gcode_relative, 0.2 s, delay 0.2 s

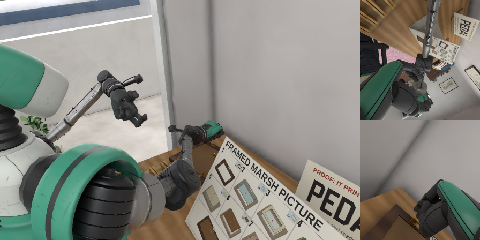R 774 -95 46, 51 -9 -86, 84 -14 52, 0, tips 21 44 80, 18 47 124, 6 43 74, -10 40 66, -22 39 60. L 414 -17 345, -45 -81 38, 21 32 93, 51, tips 15 -14 124, 24 -79 125, 6 -80 125, -10 -41 66, -22 -39 60. Base. Camera -221 -544 714, 76 46 -46, 48 -87 -8

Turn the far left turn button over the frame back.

T1 G91 G1 X-9.0 Y5.0 Z-4.2
T2 G91 G1 X0.0 Y0.0 Z0.0 A0.0 B0.0 C0.0 S51.0
